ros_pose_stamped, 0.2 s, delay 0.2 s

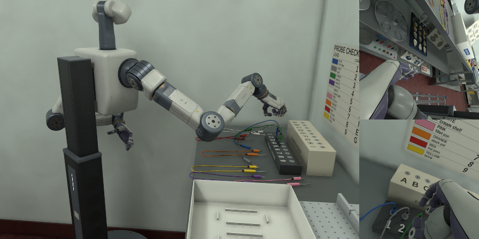R 614 -519 150, 27 11 -96, 57 -82 7, 11, tips 17 29 107, 18 65 108, 6 44 74, -10 41 66, -21 39 59. L 98 27 15, -83 -56 -3, -51 73 46, 96, tips 15 12 123, 21 -106 124, 4 -106 125, -13 -107 122, -28 -104 102. Base. Camera -656 -1246 591, 64 70 -31, 74 -67 1
right_pose: {position: {x: 0.6144, y: -0.5186, z: 0.1505}, orientation: {x: -0.942, y: -0.302, z: -0.147, w: 0.012}}
right_gripper: {position: 0.0110}
right_thumb: {thumb_x: 0.0173, thumb_y: 0.0286, thumb_z: 0.1066}
right_index: {index_x: 0.0178, index_y: 0.0655, index_z: 0.1080}
right_middle: {middle_x: 0.0065, middle_y: 0.0437, middle_z: 0.0740}
right_ring: {ring_x: -0.0103, ring_y: 0.0407, ring_z: 0.0662}
right_little: {little_x: -0.0212, little_y: 0.0392, little_z: 0.0594}
left_pose: {position: {x: 0.0984, y: 0.0268, z: 0.0145}, orientation: {x: 0.364, y: -0.620, z: 0.040, w: 0.694}}
left_gripper: {position: 0.0960}
left_thumb: {thumb_x: 0.0150, thumb_y: 0.0120, thumb_z: 0.1231}
left_index: {index_x: 0.0211, index_y: -0.1056, index_z: 0.1242}
left_middle: {middle_x: 0.0040, middle_y: -0.1062, middle_z: 0.1253}
left_ring: {ring_x: -0.0126, ring_y: -0.1069, ring_z: 0.1215}
left_little: {little_x: -0.0282, little_y: -0.1044, little_z: 0.1022}
base: {forward: 0.0000, left: 0.0000, turn_left: 0.000}

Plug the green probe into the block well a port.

right_pose: {position: {x: 0.6306, y: -0.4808, z: 0.1791}, orientation: {x: -0.844, y: -0.534, z: -0.060, w: 0.011}}
right_gripper: {position: 0.0109}
right_thumb: {thumb_x: 0.0172, thumb_y: 0.0286, thumb_z: 0.1066}
right_index: {index_x: 0.0178, index_y: 0.0654, index_z: 0.1080}
right_middle: {middle_x: 0.0065, middle_y: 0.0431, middle_z: 0.0739}
right_ring: {ring_x: -0.0103, ring_y: 0.0407, ring_z: 0.0664}
right_little: {little_x: -0.0215, little_y: 0.0392, little_z: 0.0587}
base: {forward: -0.0002, left: -0.0002, turn_left: 0.000}
